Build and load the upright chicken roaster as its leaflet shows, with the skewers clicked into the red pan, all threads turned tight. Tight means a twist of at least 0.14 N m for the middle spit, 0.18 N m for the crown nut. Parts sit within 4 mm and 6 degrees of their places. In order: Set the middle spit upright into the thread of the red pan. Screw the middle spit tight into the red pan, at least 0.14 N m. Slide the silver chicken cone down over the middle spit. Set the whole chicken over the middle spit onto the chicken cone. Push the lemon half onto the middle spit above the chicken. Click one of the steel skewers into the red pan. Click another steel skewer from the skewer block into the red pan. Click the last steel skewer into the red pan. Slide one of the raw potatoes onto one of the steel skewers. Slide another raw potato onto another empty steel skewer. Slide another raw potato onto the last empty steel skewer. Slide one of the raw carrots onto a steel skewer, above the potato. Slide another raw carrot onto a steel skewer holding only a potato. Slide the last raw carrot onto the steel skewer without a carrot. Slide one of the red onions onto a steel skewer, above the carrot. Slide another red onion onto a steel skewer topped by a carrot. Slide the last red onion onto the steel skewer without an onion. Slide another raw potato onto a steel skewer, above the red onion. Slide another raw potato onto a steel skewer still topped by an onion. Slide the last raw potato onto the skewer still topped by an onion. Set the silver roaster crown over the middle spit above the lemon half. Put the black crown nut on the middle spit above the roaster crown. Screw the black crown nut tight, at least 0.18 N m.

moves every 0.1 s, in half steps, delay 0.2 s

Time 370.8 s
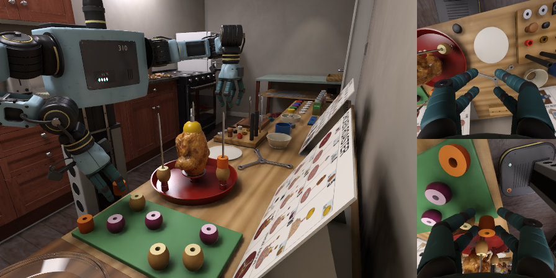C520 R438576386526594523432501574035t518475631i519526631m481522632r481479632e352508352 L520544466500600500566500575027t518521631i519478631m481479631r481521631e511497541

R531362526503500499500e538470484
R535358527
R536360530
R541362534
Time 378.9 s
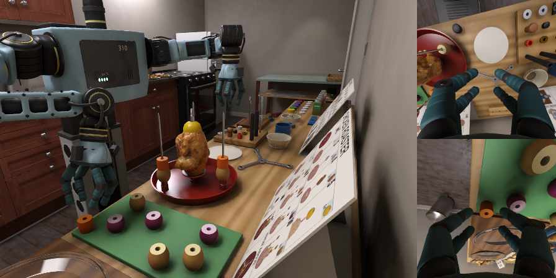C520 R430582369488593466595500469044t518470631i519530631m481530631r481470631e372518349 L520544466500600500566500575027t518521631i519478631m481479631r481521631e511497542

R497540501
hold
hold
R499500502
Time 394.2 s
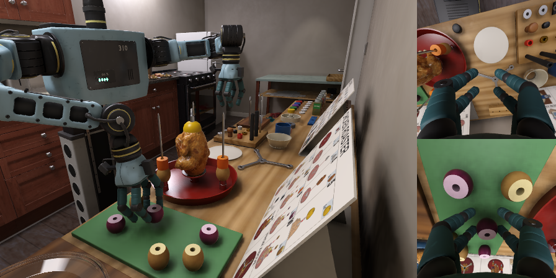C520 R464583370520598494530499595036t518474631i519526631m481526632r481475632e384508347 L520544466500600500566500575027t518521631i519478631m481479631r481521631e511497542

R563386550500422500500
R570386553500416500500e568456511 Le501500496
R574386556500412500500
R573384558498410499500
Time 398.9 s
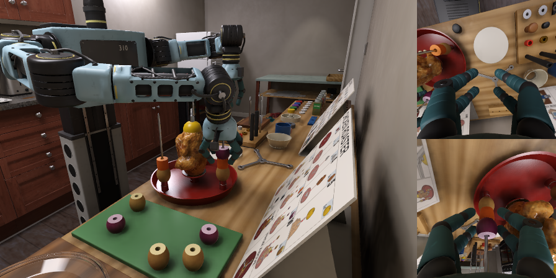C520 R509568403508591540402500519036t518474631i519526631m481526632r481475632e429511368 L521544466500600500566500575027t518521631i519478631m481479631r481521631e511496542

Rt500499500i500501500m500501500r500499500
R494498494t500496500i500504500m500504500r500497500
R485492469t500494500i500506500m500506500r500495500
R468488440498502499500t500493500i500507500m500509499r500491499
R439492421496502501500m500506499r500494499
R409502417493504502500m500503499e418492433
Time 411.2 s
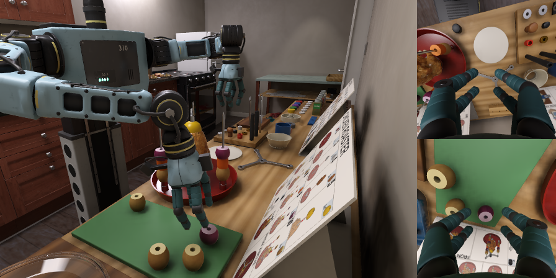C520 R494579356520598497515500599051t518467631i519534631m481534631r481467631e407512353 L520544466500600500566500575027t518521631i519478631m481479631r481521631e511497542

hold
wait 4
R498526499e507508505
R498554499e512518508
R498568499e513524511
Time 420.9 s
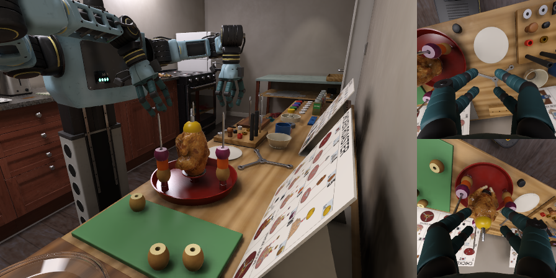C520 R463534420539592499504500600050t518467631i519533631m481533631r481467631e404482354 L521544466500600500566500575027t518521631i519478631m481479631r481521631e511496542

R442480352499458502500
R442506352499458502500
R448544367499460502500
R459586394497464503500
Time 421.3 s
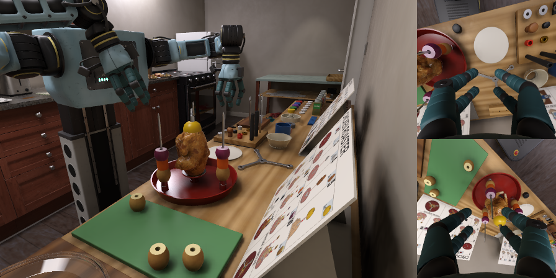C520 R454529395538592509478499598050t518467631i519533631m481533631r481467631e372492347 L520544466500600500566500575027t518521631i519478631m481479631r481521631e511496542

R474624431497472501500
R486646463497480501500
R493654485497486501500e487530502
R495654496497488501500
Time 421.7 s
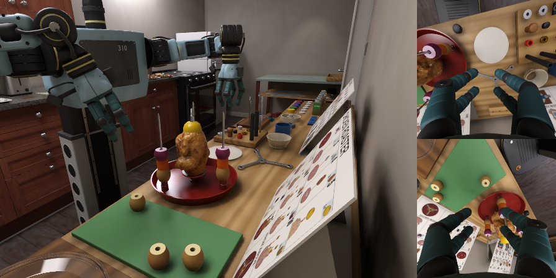C520 R449547381535592516461499592050t518467631i519533631m481533631r481467631e357500350 L520544466500600500566500575027t518521631i519478631m481479631r481521631e511496542

R496640501497490501500
R496618501498492499500
R496584501498494499500
R496552501
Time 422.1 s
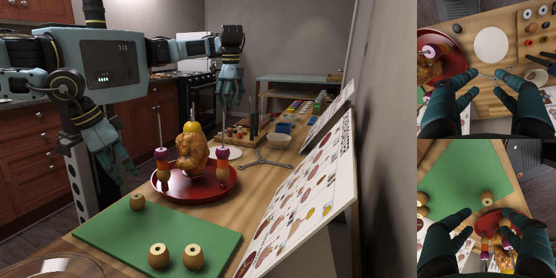C520 R449571381533593517455500589050t518467631i519533631m481533631r481467631e358505350 L520544466500600500566500575027t518521631i519478631m481479631r481521631e511496542

R497526501
hold
hold
hold
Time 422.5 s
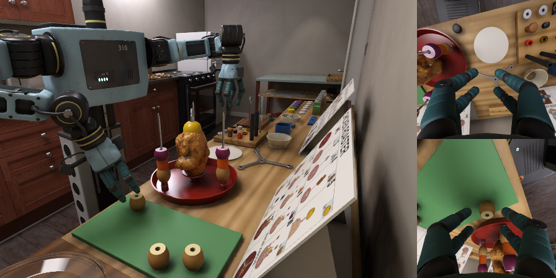C520 R448578381533593517453500589050t518467631i519533631m481533631r481467631e359507349 L520544466500600500566500575027t518521631i519478631m481479631r481521631e511496542

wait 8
R499528504
R498556506
R498570506
R496564505
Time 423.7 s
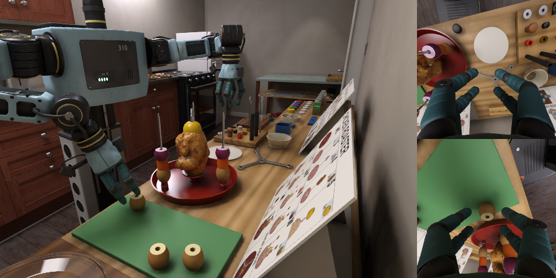C520 R449582381533593517454500589050t518467631i519533631m481533631r481467631e360508349 L520544466500600500566500575027t518521631i519478631m481479631r481521631e511496542

R497540503500500500500
hold
R497504501
hold
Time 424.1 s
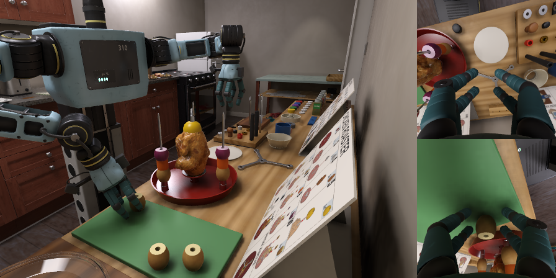C520 R448590381533593517454500589050t518467631i519533631m481533631r481467631e363511349 L520544466500600500566500575027t518521631i519478631m481479631r481521631e511496542

hold
Rt500507500i500494500m500496501r500504501
Ri500493499
Ri500493499m500496500r500504500
Ri500494499m500495500r500505500
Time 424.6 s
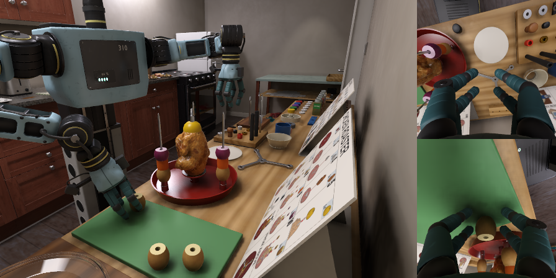C520 R448590381533593517454500589041t518472631i519530631m481531632r481470632e362511349 L520544466500600500566500575027t518521631i519478631m481479631r481521631e511496542

Ri500497500m500495500r500505500
Rm500495500r500505500
Ri500500501m500495500r500505500
Rm500495500r500505500
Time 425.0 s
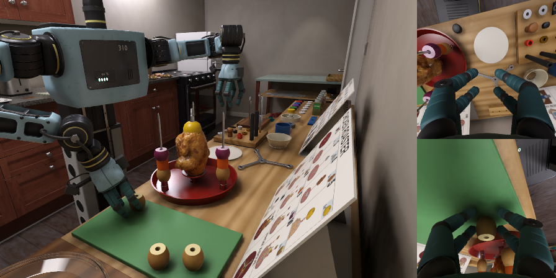C520 R448590381533593517454500589035t518474631i519525631m481525632r481475632e362511349 L520544466500600500566500575027t518521631i519478631m481479631r481521631e511496542

Rm500494499
Rr500505499
Rm500495499
hold
Ri500501499
hold
R501480503
R503446503500502500500
R511410504500506500500
R523384508500514500500i500500501e502466494
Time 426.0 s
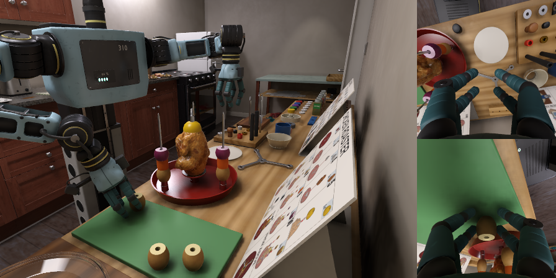C520 R449589381533593517454500589036t518474631i519526631m481525632r481475632e362510349 L520544466500600500566500575027t518521631i519478631m481479631r481521631e511496542

R535370515500522500500e524466492
R548360519500526500500e541464487
R556356522500530500500e559462489 Le501504496
R560352523500532500500e572454488
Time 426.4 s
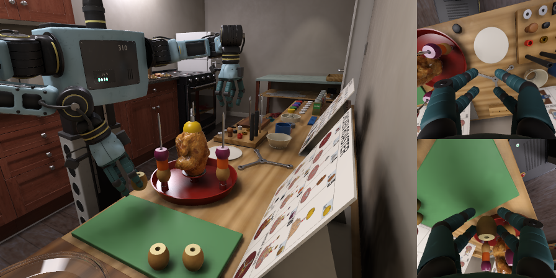C520 R453569383534593514462500592036t518474631i519526631m481525632r481475632e364505348 L520544466500600500566500575027t518521631i519478631m481479631r481521631e511496542

R559352525501534498500e579448492
R560350528501534498500e589438500
R560360545503536499500e601432508
R560376570503540499500
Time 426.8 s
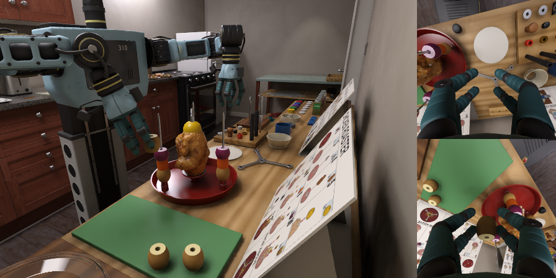C520 R463544386537593507480500598036t518474631i519526631m481525632r481475632e377496346 L520544466500600500566500575027t518521631i519478631m481479631r481521631e511496542

R557410603500540500500
R547450631500540500500
R540484650501538498500
R531506657501536498500e638452583
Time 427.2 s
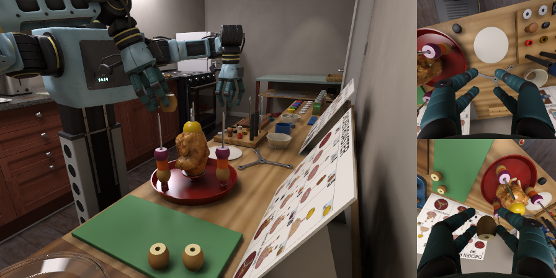C520 R473525398537593499503500600036t518474631i519526631m481525632r481475632e399484351 L520544466500600500566500575027t518521631i519478631m481479631r481521631e511496542

R529516659501534496500e632456600
R526520660501532498500e624464616
R524520647501530498500e606476618
R520518624503524499500e583488608
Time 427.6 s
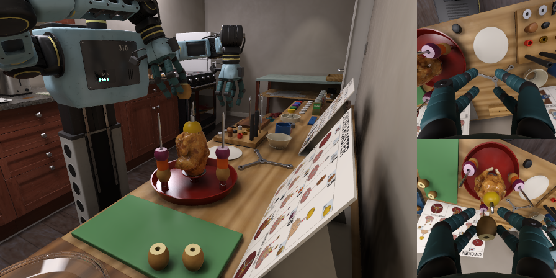C520 R480526425536593490525501597036t518474631i519526631m481525632r481475632e423476368 L521544466500600500566500575027t518521631i519478631m481479631r481521631e511496542

R513512588503518497500e552494580
R507508553503510497500
hold
R499500508503502499500
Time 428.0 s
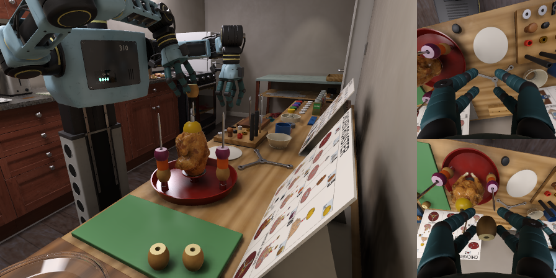C520 R483528445534593485538501592036t518474631i519526631m481525632r481475632e434474384 L521544466500600500566500575027t518521631i519478631m481479631r481521631e511497541

hold
hold
hold
hold
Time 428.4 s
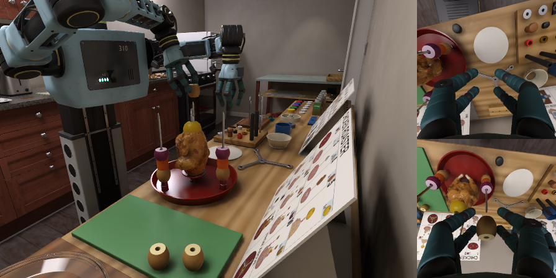C520 R484529447534593485540500592036t518474631i519526631m481525632r481475632e435474385 L521544466500600500566500575027t518521631i519478631m481479631r481521631e511497541

R496500499
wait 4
R494498498
hold
hold
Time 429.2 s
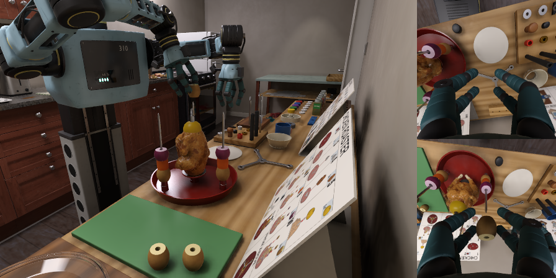C520 R484529447534593486540500592036t518474631i519526631m481525632r481475632e435474384 L521544466500600500566500575027t518521631i519478631m481479631r481521631e511497541

hold
hold
R494516500498500499500
R491532501
R491540501
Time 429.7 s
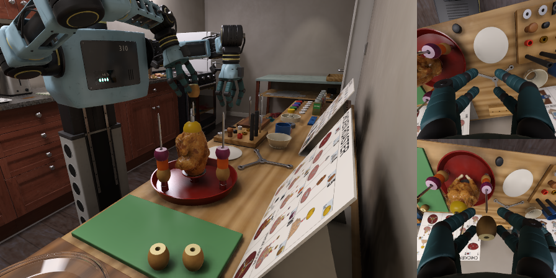C520 R484529447535593485540500592036t518474631i519526631m481525632r481475632e435474384 L521544466500600500566500575027t518521631i519478631m481479631r481521631e511497541

R493538502
R496538501
R496542501
R498556499499500497500
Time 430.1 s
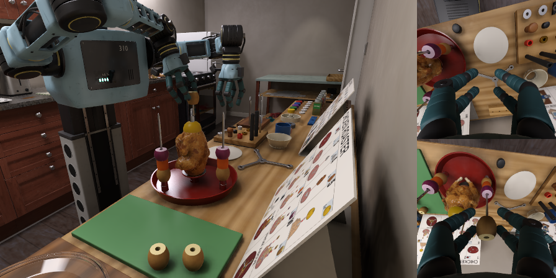C520 R483536447535593485540500592036t518474631i519526631m481525632r481475632e436477384 L521544466500600500566500575027t518521631i519478631m481479631r481521631e511497541

R496572499499500496500
R496584501498500495500e514526507
R496586501e516530510
R496574501499500497500e514528509
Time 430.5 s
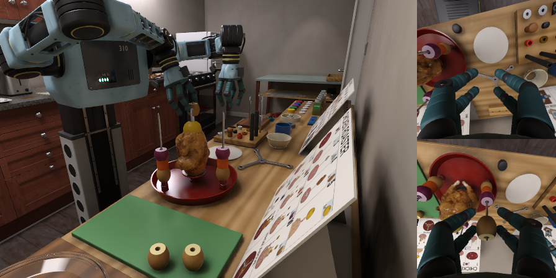C520 R483548447536592484540500592036t518474631i519526631m481525632r481475632e438481385 L521544466500600500566500575027t518521631i519478631m481479631r481521631e511497541

R496556499e510522508
R496532499
hold
hold
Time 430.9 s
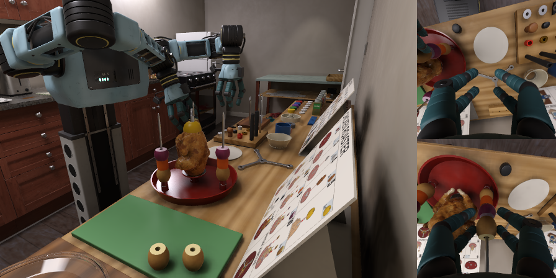C520 R483559447537591483540501592036t518474631i519526631m481525632r481475632e440485387 L521544466500600500566500575027t518521631i519478631m481479631r481521631e511496541

hold
Rm500498500r500502500
Rm500499500r500499500
Rt500498500i500502500m500502500r500498500
R493496502t500495500i500505500m500504500r500496500
R468482506t500493500i500507500m500510499r500491499
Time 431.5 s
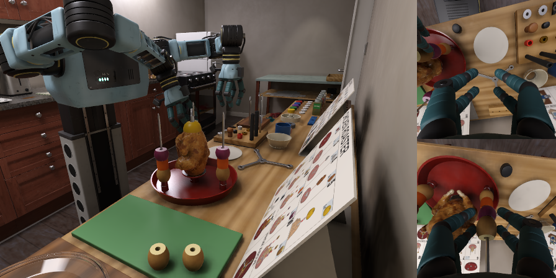C520 R483559447537591484540500592036t518474631i519526631m481526632r481474632e440485387 L521544466500600500566500575027t518521631i519478631m481479631r481521631e511496541

R444460510500498500500m500508499r500493499
R434428494m500504499r500496499
R440398472500496500500
R452376449
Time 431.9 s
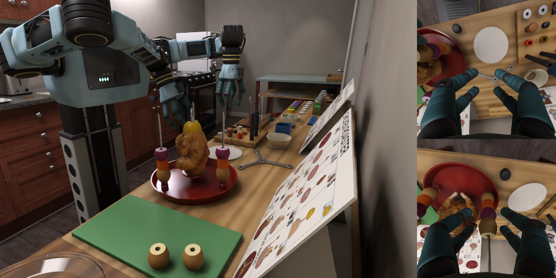C520 R476553448537591484539500592049t518467631i519532631m481534632r481467631e438482385 L521544466500600500566500575027t518521631i519478631m481479631r481521631e511496541

R460366435499496502500
R466370418499496502500
R467382401499496502500
R471410377499496502500e385494406
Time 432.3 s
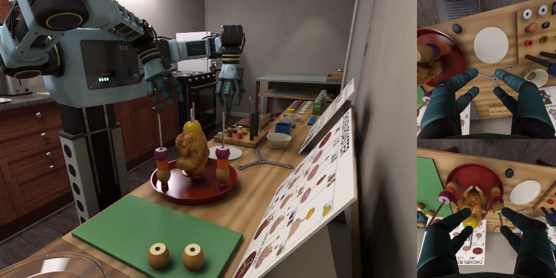C520 R469532438538591485537500593050t518467631i519533631m481533631r481467631e427474373 L521544466500600500566500575027t518521631i519478631m481479631r481521631e511496541

R476440360499496502500
R481470345499496502500
R487494340499496502500
R497520342497496501500
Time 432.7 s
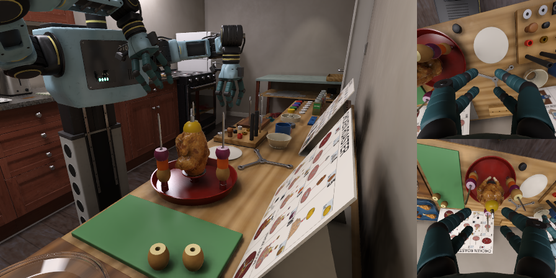C520 R465520416538592487534499594050t518467631i519533631m481533631r481467631e406476357 L520544466500600500566500575027t518521631i519478631m481479631r481521631e511496542

R507542348497496501500
R519566358497496501500
R529586370
R536600381497496501500e460552488
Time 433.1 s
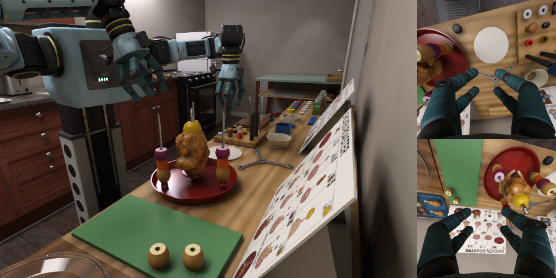C520 R466525390537592489531499595050t518467631i519533631m481533631r481467631e387487348 L520544466500600500566500575027t518521631i519478631m481479631r481521631e511496542

R542608388497496501500e479546493
R543612390497496501500e493544495
R543612392498496499500e501542498
R543612392498496499500
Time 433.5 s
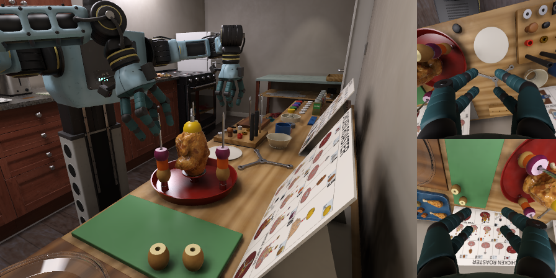C520 R474543370537593490528499596050t518467631i519533631m481533631r481467631e383496346 L520544466500600500566500575027t518521631i519478631m481479631r481521631e511496542

R543610392498496499500
R542608394498496499500
R540606400498496499500
R531594420
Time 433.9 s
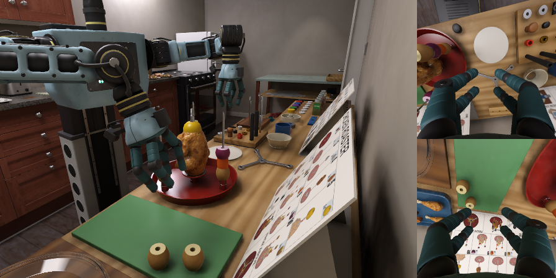C520 R481562352536593491526499597050t518467631i519533631m481533631r481467631e386503347 L520544466500600500566500575027t518521631i519478631m481479631r481521631e511497542

R521578442498498499500
R510554465
R505532480
hold
